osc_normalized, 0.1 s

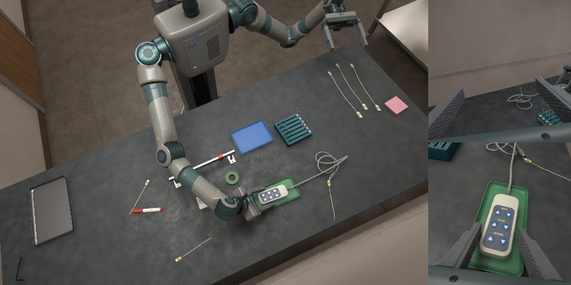R 788 -100 28, 6 72 -69, 100 -8 0, 65. L 482 500 298, 90 -44 -7, -44 -90 5, 128. Base. Camera 957 -338 1194, -40 14 -90, 51 86 -10

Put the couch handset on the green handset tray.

[-0.004, -0.014, 0.075, 0.000, 0.000, 0.000, -0.01, 0.000, 0.000, 0.000, 0.000, 0.000, 0.000, -1.00, 0.000, 0.000, 0.000]
